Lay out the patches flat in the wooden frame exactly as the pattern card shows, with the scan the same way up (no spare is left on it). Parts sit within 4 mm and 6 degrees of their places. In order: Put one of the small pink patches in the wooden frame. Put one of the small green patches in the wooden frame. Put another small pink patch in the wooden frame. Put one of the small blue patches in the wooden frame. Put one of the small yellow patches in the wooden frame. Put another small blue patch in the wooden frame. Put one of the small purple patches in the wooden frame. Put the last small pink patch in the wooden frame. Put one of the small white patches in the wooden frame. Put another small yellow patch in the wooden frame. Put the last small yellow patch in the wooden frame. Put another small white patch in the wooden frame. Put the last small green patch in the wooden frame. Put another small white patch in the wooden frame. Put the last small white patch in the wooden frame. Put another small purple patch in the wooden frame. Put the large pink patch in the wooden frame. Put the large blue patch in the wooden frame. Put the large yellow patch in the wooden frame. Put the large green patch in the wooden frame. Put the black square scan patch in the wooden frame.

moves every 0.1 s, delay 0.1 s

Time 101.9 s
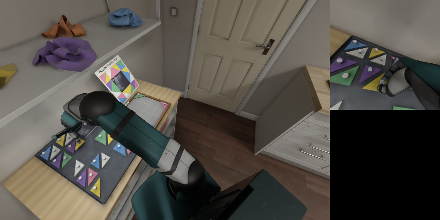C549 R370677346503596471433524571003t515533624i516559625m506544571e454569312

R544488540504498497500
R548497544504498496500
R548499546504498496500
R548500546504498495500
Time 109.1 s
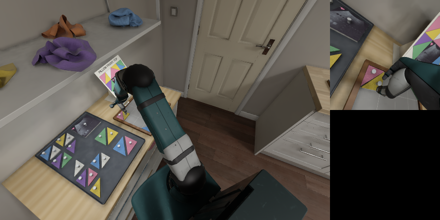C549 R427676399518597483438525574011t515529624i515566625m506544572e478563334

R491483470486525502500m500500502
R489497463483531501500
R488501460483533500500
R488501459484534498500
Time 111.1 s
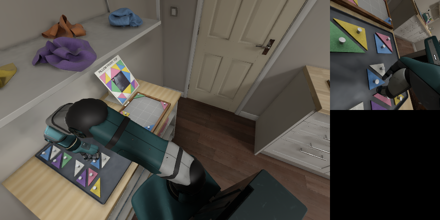C549 R400679316479595475596524511011t515528624i515565625m506543574e451567301

hold
R500501501500500500500
hold
hold
hold
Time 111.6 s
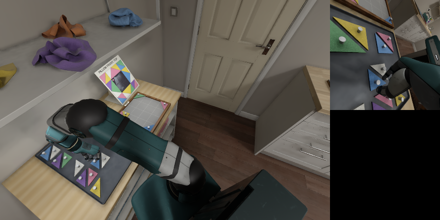C549 R400680317479595475596524511011t515528624i515565625m506543574e450568302

R500505500
R501510500
R501513500
R501511500t500505500i500495500
R501508500
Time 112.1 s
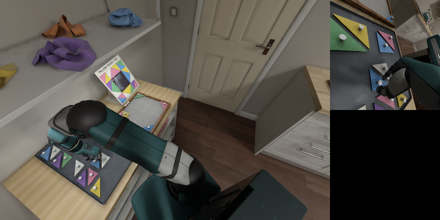C549 R400683317479595475596524511011t515528624i515565625m506543574e449570302

Rt500505500
R500501500t500505500i500495500
Rt500505500i500495500
Rt500501500i500499500
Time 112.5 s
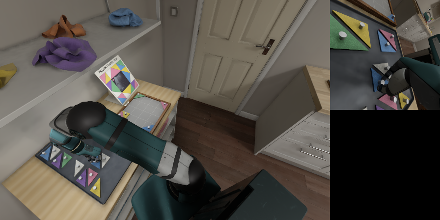C549 R400685317479595475596524511004t515533625i515561626m506543574e448571302

Rt501502499i501498499m500500499
Rm500500498
Rt501505499i501495499m500500497
R500499501t500505499
R501489501
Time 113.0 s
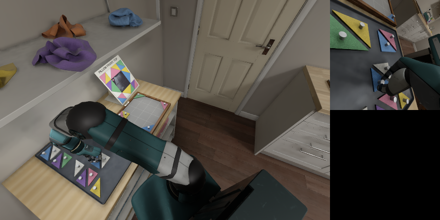C549 R400685317479595475596524511003t515534625i516560626m506544572e448571302

R502477504499499501500
R507468516498497504500
R513466530496495508500
R519476545495491512500
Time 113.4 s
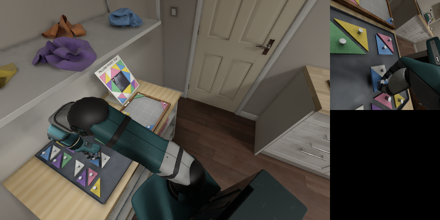C549 R401677320477594473596527513002t515534625i516559626m507544571e453565303

R524489554495488514500
R525498559497487514500
R525500559499486514500
R524501559501485514500
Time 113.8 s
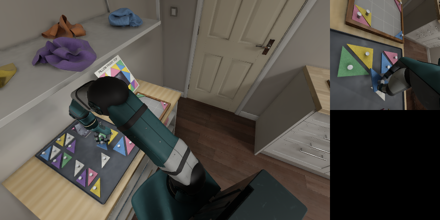C549 R410671341465586463586545524002t515534625i516559626m507544571e465558313

R524501558503484514500
R523501559505483513500
R523501559507482511500
R523500559508481510500
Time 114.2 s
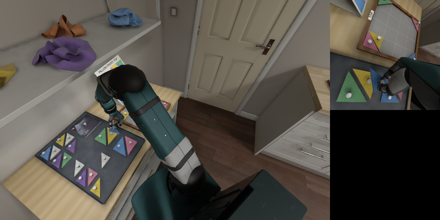C549 R421671365459580457568559544002t515534625i516559626m507544571e474557323

R523500560510481508500
R523500560511480507500
R523500560512479505500
R523500560513478504500
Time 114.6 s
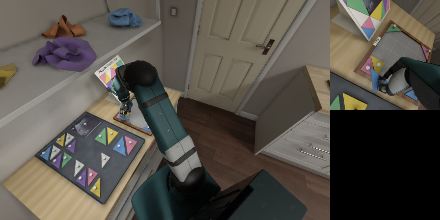C549 R431671390462581456545558568002t515534625i516559626m507544571e481559332

R522500560514477502500
R522500560515476500500
R522500560515476498500
R522502559516477497500
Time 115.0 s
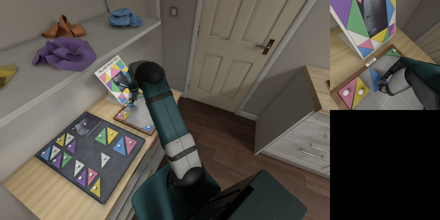C549 R441671415474588461517544588002t515534625i516559626m507544571e487566341

R520507554515479496500
R515518538511485496500t501504499m500500499
R508528521507491498500
R500527508
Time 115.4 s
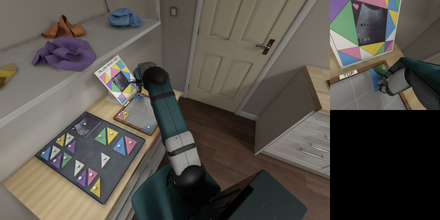C549 R450674436489595472492527596002t515534625i516559626m507544571e490576350

R496519502501498500500
R496511500
R498505500
R499502500
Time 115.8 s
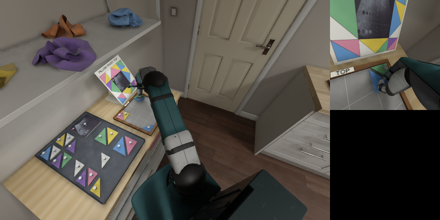C549 R450683438491596474489525596002t515534625i516559626m507544570e489581353

R499501500
hold
hold
hold
R499501501501498500500
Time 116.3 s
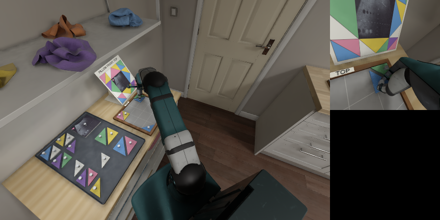C549 R449683439491596475489524596002t515534625i516559626m507544570e489582353

R498501503501497499500
R498500505500497499500
R498500506500497499500
R498501505
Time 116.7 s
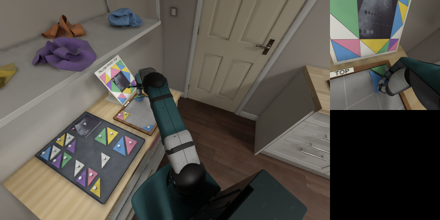C549 R449683440493597475486524596002t516534625i516559626m507544570e488583353

hold
R499500501500500500500
hold
hold
hold
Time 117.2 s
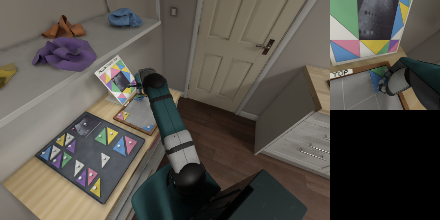C549 R449683441494597475484524596003t516533625i516559626m507544570e488585354

Rt500502499i500498499
Rt500499500i500499500
Rt500498500i500502500
Rt500496500i500504500
Rt500495500i499506500m500500501
Rt500497500i499505500m500500502
Rt500499500
Rm500500502
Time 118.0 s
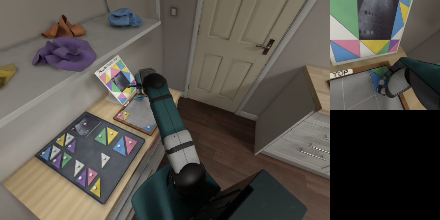C549 R449683441494597475484524596010t515528625i515563626m507544572e488585354

R500495500i500503500m500500502
R500484500
R495473494i500501500
R485465483500498501500
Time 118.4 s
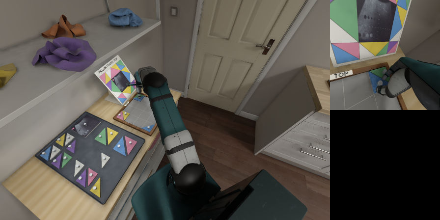C549 R448679441494597475485524596011t515528625i515566626m507544574e488583353

R473470470500497501500
R463484459499495501500
R456496452499494502500
R453500449499494502500
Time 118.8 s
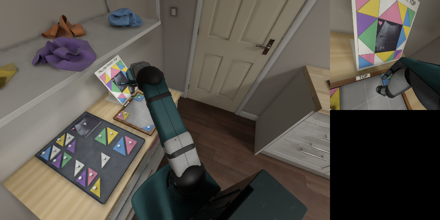C549 R436669428493596474479524595011t515528625i515566626m507544574e485572346

R453500448499494502500
R453500449499494502500
R452500449499493503500
R452499448499493503500
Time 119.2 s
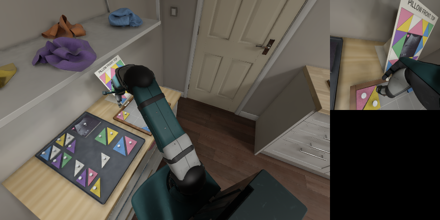C549 R417669407492596473470523592011t515528625i515566626m507544574e478565336

R452500448499493502500
R452500448499493502500
R453500448499493502500
R453500448499493502500
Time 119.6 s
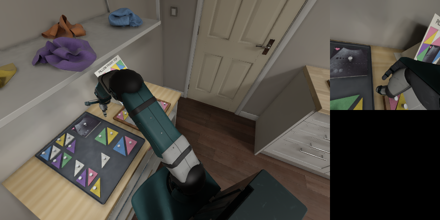C549 R397669386492595471459523588011t515528625i515566626m507544574e470563327

R453500448498493502500
R452501448498493502500
R452500447498493503500
R453500447498493503500
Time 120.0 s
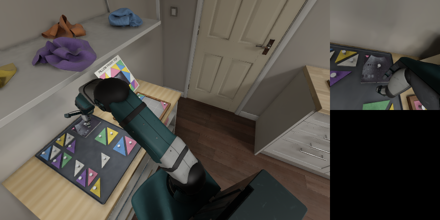C549 R378669365493595468450524583011t515528625i515566626m507544574e462565319

R454503449498494502500
R456508452498494502500
R465516460499495502500
R477524474
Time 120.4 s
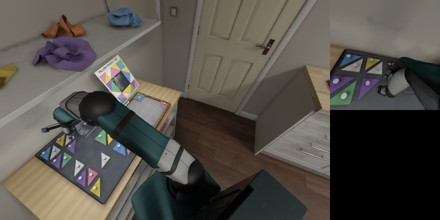C549 R359672345493594465442524577011t515528625i515566626m507544574e453570311

R489524487499499501500
R496515495
R499506498500500501500
hold
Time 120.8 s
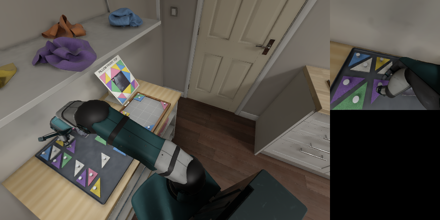C549 R355680340493593465440525576011t515528625i515566626m507544574e447577310

hold
hold
R501505501
R501511501
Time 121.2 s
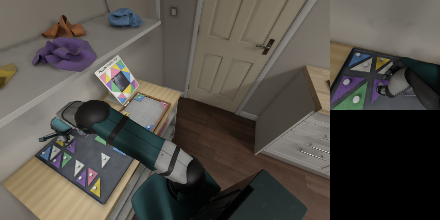C549 R355680340492593465440524576011t515528625i515566626m507544574e447577310

R501513500
R501511500t500506500i500494500
R501508500
Rt500506500i501494500
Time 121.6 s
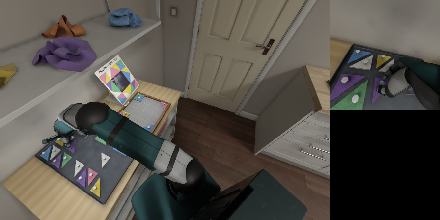C549 R355685340493593465440524576007t515531625i515563626m507544574e446579310

R500501501t500506500i501493500
Rt499502499i500498499
Rt500504499i500496499m500500499
R500501500i500497498m500500498
Rm500500497
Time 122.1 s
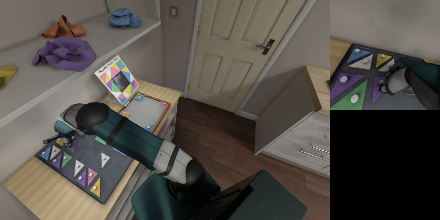C549 R355686340493593465440524576003t515533625i516560626m507544574e446580310

hold
R500498500
R501488501
R505476502
R516467509502499499500
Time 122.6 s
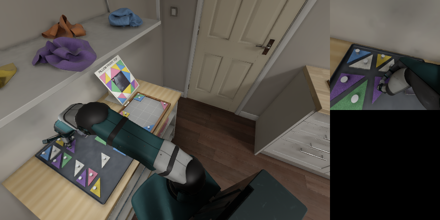C549 R355684340493593465440524576003t515534625i516560625m507544571e447579310

R528464518503498498500
R541475526504497497500
R551489531505496497500
R556497534506496496500
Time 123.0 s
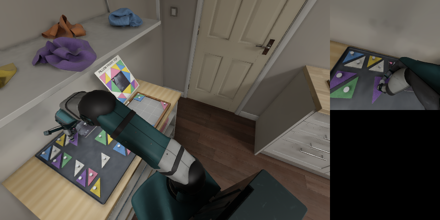C549 R366671347495595468439522576003t515534625i516560625m507544571e455567311

R557499535506497496500
R557499535505497496500
R557500536505497495500
R557500537505498495500
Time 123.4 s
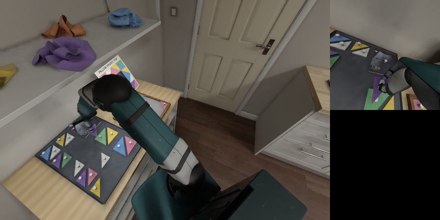C549 R389671360501597476436519575003t515534625i516560625m507544571e466558315

R557500536505499495500
R557500536505499495500
R558500537505499494500
R558500537504499494500
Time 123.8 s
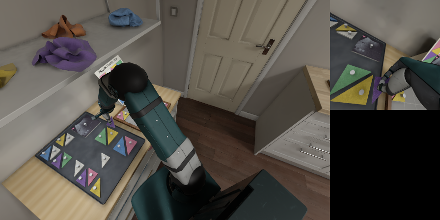C549 R413671375508598484436518575003t515534625i516560625m507544571e476553320

R558500537504499494500
R558500536504499494500
R558500537504500494500
R558500537503500494500
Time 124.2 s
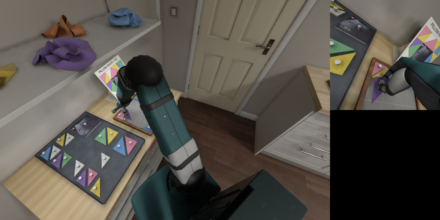C549 R437671389516598489436518575003t515534625i516560625m507544571e485551324

R558500537503500494500
R559500537503499494500
R559500536503499493500
R558502536502499494500
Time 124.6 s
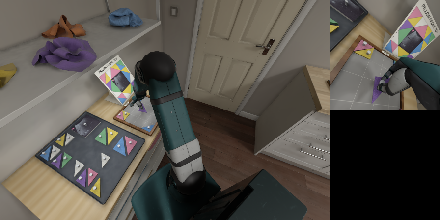C549 R460671404524597494438521576003t515534625i516560625m507544571e494552330

R554507534502499494500
R541518526501499495500
R526528516501500497500
R515527509
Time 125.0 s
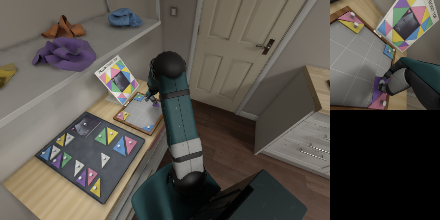C549 R481674417532595496439524575003t515534625i516560625m507544571e501556337

R509519507501501500500
R505511504
R503505502
R501502501500500500500
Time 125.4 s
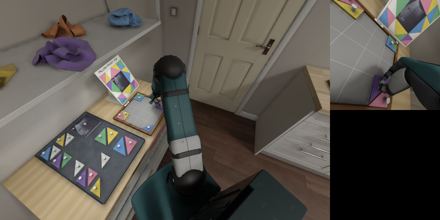C549 R486683420533594496440524576003t515534625i516560625m507544571e502561343

R501501500
hold
hold
R502500501500502501500
R504500501499504501500
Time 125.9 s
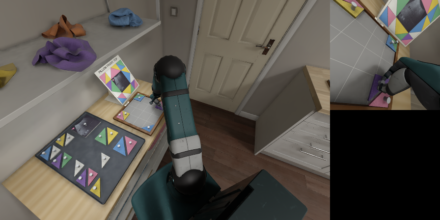C549 R486683420533594496440524576003t515534625i516560625m507544571e502561343

R506500501499504501500
R506500501499503501500
R504500501
R502500501500501500500
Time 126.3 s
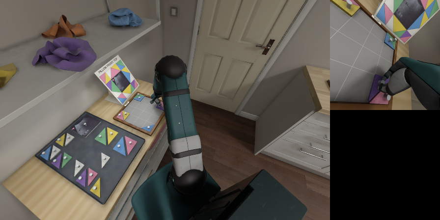C549 R488683420532595494443524579003t515534625i516560625m507544571e503562343

hold
R501500500
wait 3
Rt501502499i500499500
Rt500501500i500499500
Rt500498500i500502500
Rt500495500i500504500
Ri500505500
